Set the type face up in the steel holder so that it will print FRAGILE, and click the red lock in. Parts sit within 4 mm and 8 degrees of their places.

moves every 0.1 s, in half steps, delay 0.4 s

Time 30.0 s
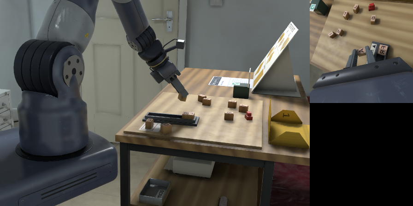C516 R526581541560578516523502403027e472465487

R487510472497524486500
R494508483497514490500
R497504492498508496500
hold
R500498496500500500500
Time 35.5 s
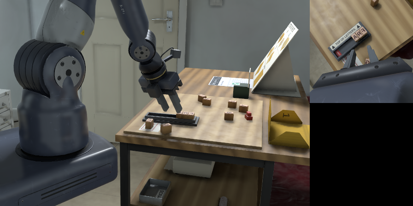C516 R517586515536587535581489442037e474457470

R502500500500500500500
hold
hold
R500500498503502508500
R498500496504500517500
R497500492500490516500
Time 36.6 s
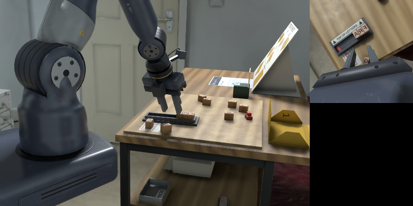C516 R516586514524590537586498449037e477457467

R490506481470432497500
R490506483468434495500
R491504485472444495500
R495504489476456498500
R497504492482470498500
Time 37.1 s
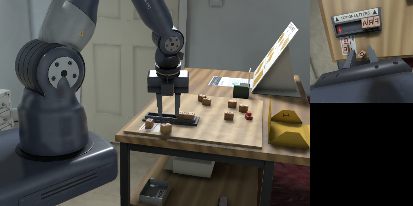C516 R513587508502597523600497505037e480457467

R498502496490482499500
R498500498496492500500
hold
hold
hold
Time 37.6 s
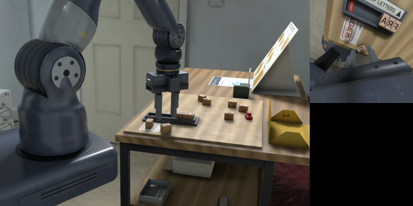C516 R511588505499600501589500546037e480459471

hold
R500506498
R498516496
R498528496
R500532498
R500524500
R500512500
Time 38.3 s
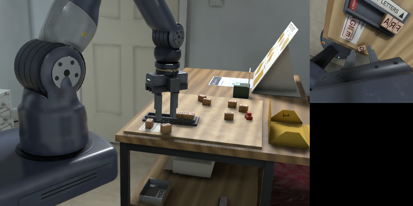C516 R511589505499600500588501548037e480460472

hold
R500500498
R500500498
hold
R500500498498500500463
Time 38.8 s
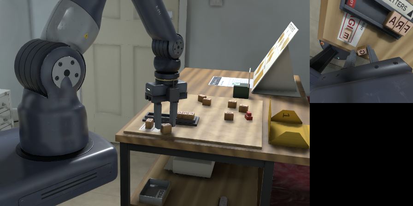C516 R511595505499600500588501548037e484462476

hold
R500498500
hold
hold
R498492498
R498482498
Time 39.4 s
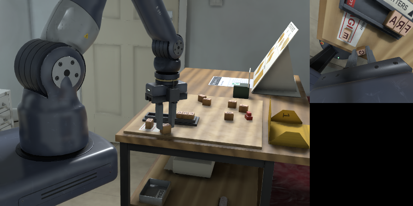C516 R511596505499600499588501548027e484463476

R500464500
R502450504500496500500
R503452512500486500500
R504464521500476500500
R509482533500464500500
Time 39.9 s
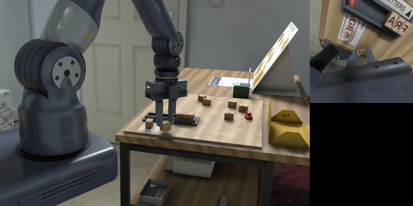C516 R511591505499600499588501548027e481461473

R510494541500456500500
R512500543500454500500
R512500543500454500500
R512500543502454500500
R510500541502456500500
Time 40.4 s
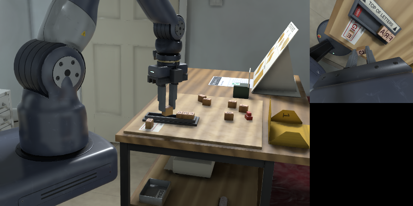C516 R513584513500600499572501569027e478459473

R508504537500462500500
R507506531500466500500
R506508523500474500500
R505508515500484500500
R503504508502492500500
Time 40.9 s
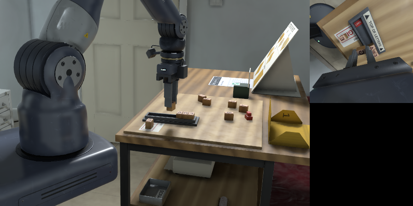C516 R516584524500600499538501592027e481463480

R502500502502496500500
R500500500500498500500
hold
hold
hold
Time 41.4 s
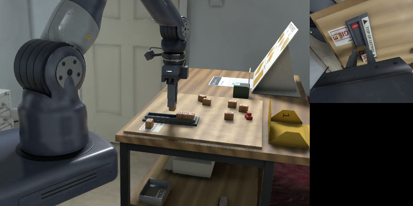C516 R517586528500600499524501597027e482465483

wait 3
R500502498
R500508498
R500518498
R500524498
R500524498
R500520498
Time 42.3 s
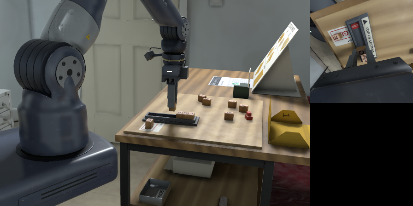C516 R517587529500600499524501597027e483466483

R500514498502498498500
R502512496
R504508496500500500500
hold
R502504496
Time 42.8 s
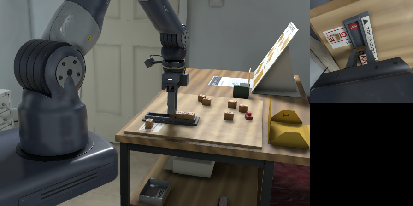C516 R517592529500600499524501597027e484468486

hold
hold
R502504496500500500510
hold
hold
hold
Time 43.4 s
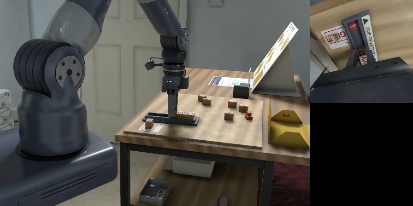C516 R518594528500600500523500597027e485469486

R500494500
R500488500
R500476500502502498500
R500462500506502497500
R503456506512512497500
R508464517522528498500
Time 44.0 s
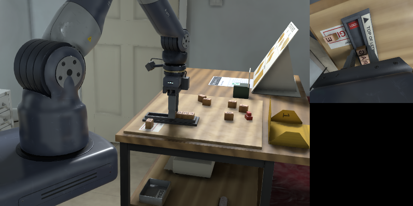C516 R518594528500600499523500597037e486469486

R513476531530544501495
R518490544536558504500
R521498550540566506500
R521498550539566508500
R521498550537566508500
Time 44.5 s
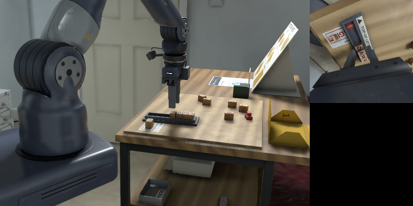C516 R519585531503599512537488592037e482464480

R521500552535566508500
R523498553535564508500
R521498552535562508500
R521498552533560509500
R521498552531560509500
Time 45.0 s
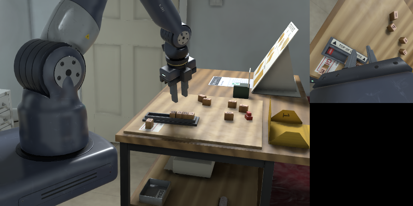C516 R525584545514590541583467544032e483465481

R521496552531560507500
R521496554534562505500
R523496555534560505500
R521500550533558507500
R517502546532554505500
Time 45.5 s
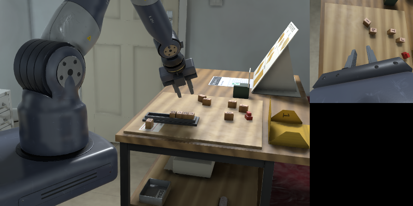C516 R531585560536577553593470480032e483470490

R516504540528548505500
R513506531522538504500
R510506523516528504500
R507504513510516501500
R503502506506508501500
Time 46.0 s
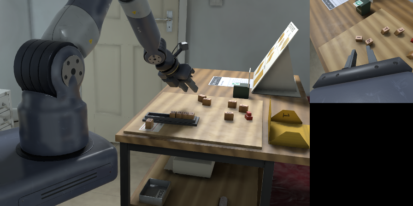C516 R537585574560564548569489428032e480479502

hold
hold
hold
R508504501
R515510508502502500500
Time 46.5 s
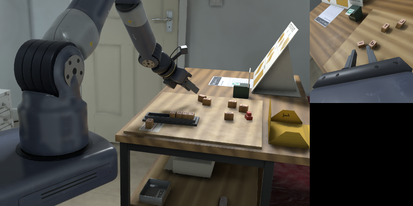C516 R539587579567561542554499416032e479484506

R527518515
R532524519
R534526520
R528522517
R519514510
R510504505
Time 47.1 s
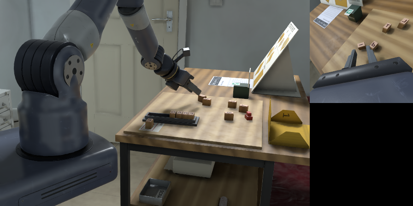C516 R542589581567561542553500415032e481487508

R504500500
R500498498
hold
hold
hold
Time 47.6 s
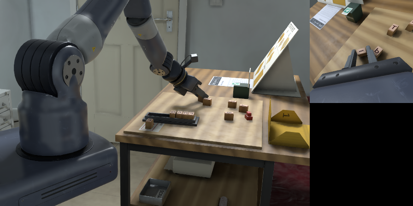C516 R548595585567561542553500415032e485494511

R500498498502502500468
hold
R500498498500500500500
hold
R500496496
R498490496
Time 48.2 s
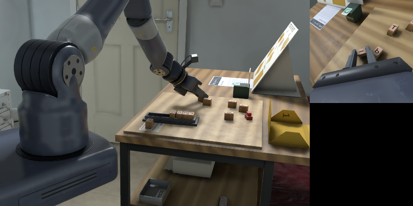C516 R548595585568560542552501415027e485494511

R498480498
R498460496502500498500
R495446489504504498500
R485448470506512501500
R471458451506520505500
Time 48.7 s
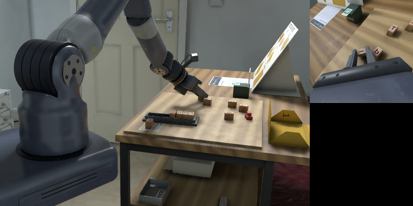C516 R548593585568561542553500415027e485493511

R459476431503528506500
R451492414501536508500
R445500408499540506500
R445500406499540506500
R445502406500538504500
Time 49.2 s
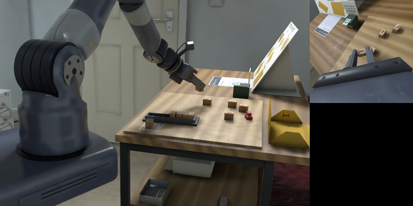C516 R543582575572560535541505409027e479481505

R444502404498538502500
R443502406496538500500
R447504410494536497500
R454506421494532497500
R461508432494528497500
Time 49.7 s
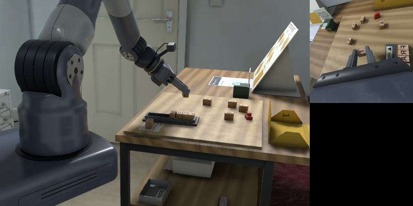C516 R528582551577563509506506400027e469474501

R471510449494520497500
R480510464494514497500
R488506479
R495502489498504500500
hold
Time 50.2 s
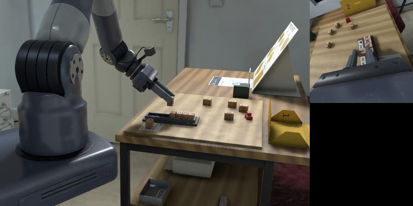C516 R516583532578561485480502402027e462473501

hold
hold
hold
hold
hold
